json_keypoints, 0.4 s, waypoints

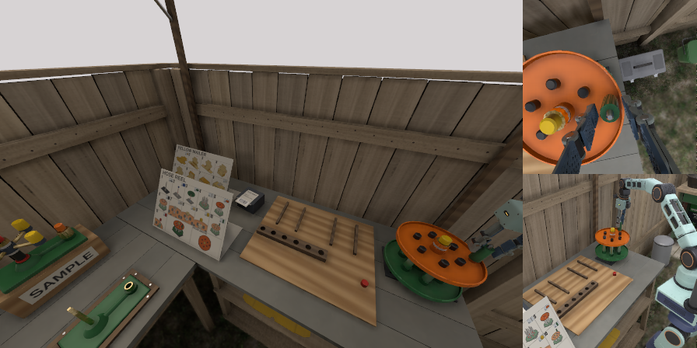R 681 -158 224, 9 1 -100, 25 -97 1, 42. Base. Camera -12 191 728, 64 52 -57, 63 -77 0
{"arm": {"points": [670.3, -159.2, 343.5, 672.8, -127.8, 223.6, 688.5, -188.1, 224.3]}, "base": [0.0, 0.0, 0.000]}

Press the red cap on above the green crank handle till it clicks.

{"arm": {"points": [653.6, -147.4, 440.3, 655.3, -117.4, 320.4, 670.2, -174.8, 320.9]}, "base": [0.1, 0.0, 0.000]}
